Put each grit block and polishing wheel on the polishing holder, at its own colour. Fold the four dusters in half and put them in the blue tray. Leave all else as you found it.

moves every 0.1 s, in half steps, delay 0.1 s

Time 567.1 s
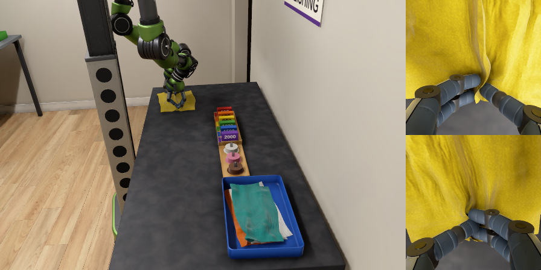C530 R459679637501600501600499506000t500498640i512503644m488504643e450583566 L451680682502600500401502488002t500517644i512500645m488495645e397579661

Lm500497502
Lt500502501i500499501m500499501
Lt500493498i500506498m500506498
L498502500t500483493i500513494m500513494
Lt500476488i500518490m500519491
Lt500478488i500519489
Lm500515492
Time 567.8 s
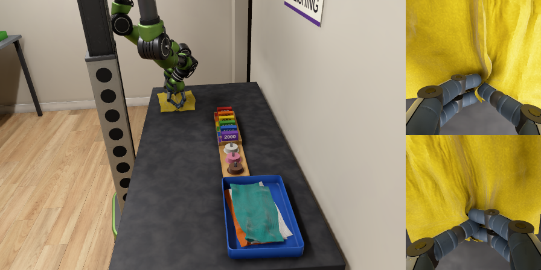C530 R459679637501600501600499506000t500498640i512503644m488504643e450583566 L451680682502600500401502488000t500513643i512501644m488500643e397579661

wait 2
R498498498 L500494500
R498492498500498498500 L500488500
R498484498498498496500 L502482500500500498500
R498478498498498494500m500487494 L502476498500500496500
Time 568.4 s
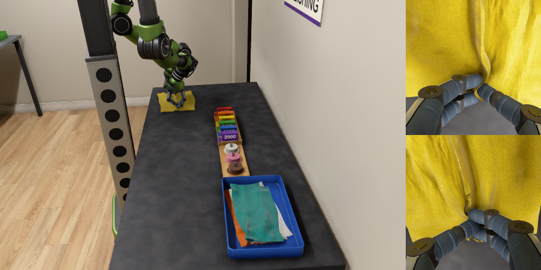C530 R459678637502600501600498507000t500498640i512502644m488503643e450583565 L451678683502600500401502488000t500513642i512502644m488501643e397579660

R500460496499496492500 L506458498503500492500i500518490
R502444494501494486500 L508442497503500488500
R506430494501494482500t500516491 L510428495503500482500
R509426493502494476500i500484491 L513424493504498476500t500479489
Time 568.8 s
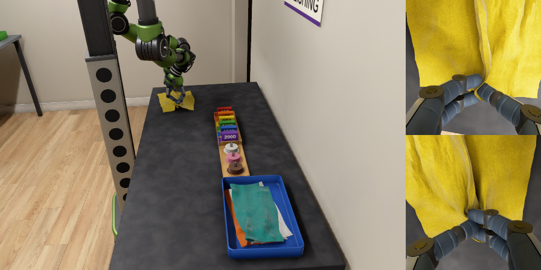C530 R459670636509600501599491509000t500499640i512501644m488502643e448583561 L453670682508600501401508488000t500513642i512502644m488501643e391577659

R513426491502494474500 L513424491504498474500
R515426489504494472500i500484491m500487493 L513424489504496472500
R519426485504492472500 L515426485504496472500
R524428480504492474500 L518428477504496472500
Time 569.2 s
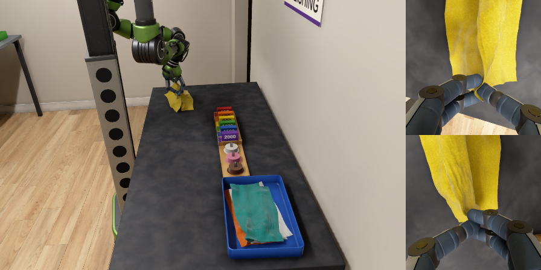C530 R462658635524597503596476513000t500499640i512501644m488502643e446583553 L455657681523597504404523486000t500513642i512502644m488501643e381573656

R526434472504492474500 L520434471504496474500
R530438468504494476500 L521438465504496476500
R533442462504494478500 L523442460504494478500
R535446456503492480500 L525446454501494480500
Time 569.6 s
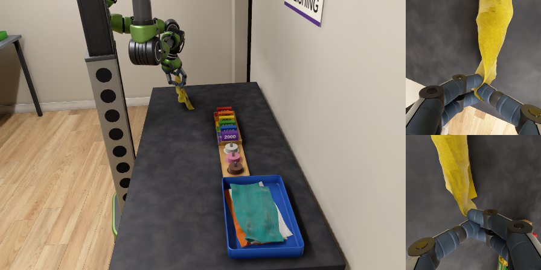C530 R467647630536593507592463516000t500499640i512501644m488502643e445582545 L459647676536593507408537485000t500513642i512502644m488501643e372568661

R538452451503492482500 L526452448501492482500
R540458447503492484500 L526458444501492484500
R540464445501492486500 L525464438503492488500
R540468441501490488500t500515491 L525468436503490490500
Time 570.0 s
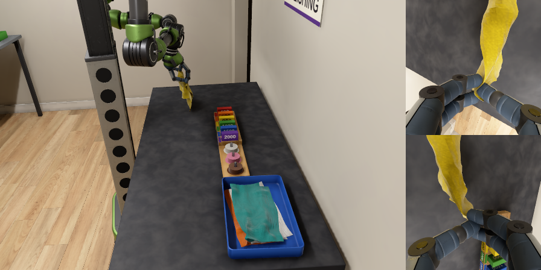C530 R473640623544589510587455519000t500500640i512501644m488502643e442580539 L463640668544589510413545481000t500513642i512502644m488501643e370567673

R541476437501490490500 L525474432501490490500
R541480437501490492500t500492506i500503503m500504504 L523480431501490492500
R530488452t500494506m500502504 L518488449
R514494475500496498500m500501503
